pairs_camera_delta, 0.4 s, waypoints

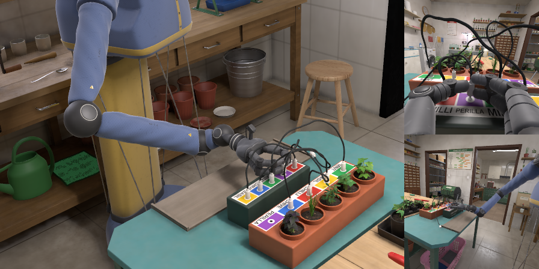R 253 96 1847, 69 35 -63, -72 37 -59, 3, tips 0 -15 159, 15 8 162, -15 13 161. Base. Camera 1878, -7 -88 -47

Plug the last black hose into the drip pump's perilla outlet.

position x=+1 y=+5 z=+3 rotation rx=-0.4 ry=-0.1 rz=+0.2 grip=-3 thumb thumb_x=+0 thumb_y=+23 thumb_z=-17 index index_x=+0 index_y=-20 index_z=-14 middle middle_x=+0 middle_y=-21 middle_z=-12 | base forward=+0 left=+0 turn_left=+0.0
